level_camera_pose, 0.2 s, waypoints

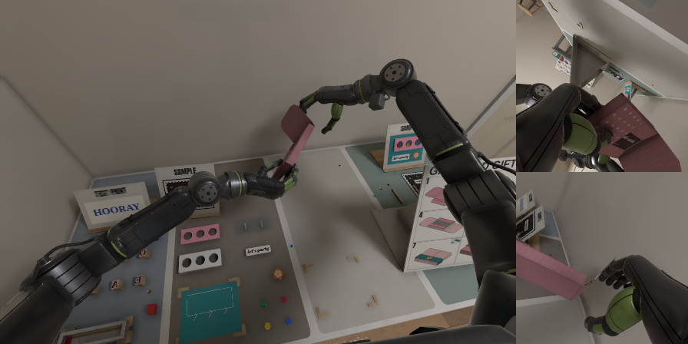R 161 395 526, -29 95 6, -84 -28 46, 62, tips 15 9 125, 21 85 125, 4 86 125, -12 86 122, -27 88 109. L 70 441 394, 58 -3 81, -74 -43 52, 14, tips 15 -31 124, 21 -60 125, 4 -60 125, -13 -60 122, -28 -61 109. Base. Head -7 49. Camera 1424, 0 76 65, 100 0 0
R540599382471595506416472546062t500500500i500500500m500500500r500500500l500500500 L518610349558497581426457552014t500500500i500500500m500500500r500500500l500500500 B500500500 E500500

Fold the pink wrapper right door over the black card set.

R536598378471595505416471546062i500502500 L518610349559497581426457552000t499474490i499517494m500506498r500503499l500501500
